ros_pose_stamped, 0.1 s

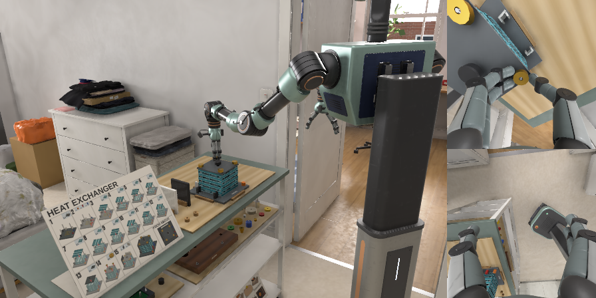R 582 -169 227, -1 0 -100, -83 -56 1, 126, tips 0 -80 143, 12 78 144, -12 79 144. L 597 404 155, 0 0 -100, 100 -10 0, 22, tips 0 20 146, 12 -19 147, -12 -19 147. Base. Camera -940 847 759, 90 -28 -33, -31 -95 -3
right_pose: {position: {x: 0.5820, y: -0.1691, z: 0.2268}, orientation: {x: 0.883, y: -0.470, z: -0.002, w: 0.003}}
right_gripper: {position: 0.1261}
right_thumb: {thumb_x: 0.0000, thumb_y: -0.0799, thumb_z: 0.1427}
right_index: {index_x: 0.0115, index_y: 0.0785, index_z: 0.1439}
right_middle: {middle_x: -0.0115, middle_y: 0.0788, middle_z: 0.1439}
left_pose: {position: {x: 0.5974, y: 0.4037, z: 0.1549}, orientation: {x: -0.740, y: -0.672, z: 0.000, w: 0.003}}
left_gripper: {position: 0.0218}
left_thumb: {thumb_x: 0.0000, thumb_y: 0.0196, thumb_z: 0.1457}
left_index: {index_x: 0.0115, index_y: -0.0194, index_z: 0.1467}
left_middle: {middle_x: -0.0115, middle_y: -0.0192, middle_z: 0.1466}
base: {forward: 0.0000, left: 0.0000, turn_left: 0.000}

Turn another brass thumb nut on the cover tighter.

right_pose: {position: {x: 0.5828, y: -0.1685, z: 0.2266}, orientation: {x: 0.883, y: -0.470, z: -0.002, w: 0.003}}
right_thumb: {thumb_x: 0.0000, thumb_y: -0.0790, thumb_z: 0.1430}
right_index: {index_x: 0.0115, index_y: 0.0788, index_z: 0.1437}
right_middle: {middle_x: -0.0115, middle_y: 0.0791, middle_z: 0.1437}
left_pose: {position: {x: 0.5988, y: 0.4032, z: 0.1496}, orientation: {x: -0.744, y: -0.668, z: 0.000, w: 0.001}}
left_gripper: {position: 0.0041}
left_thumb: {thumb_x: 0.0000, thumb_y: 0.0146, thumb_z: 0.1432}
left_index: {index_x: 0.0115, index_y: -0.0156, index_z: 0.1452}
left_middle: {middle_x: -0.0115, middle_y: -0.0159, middle_z: 0.1451}
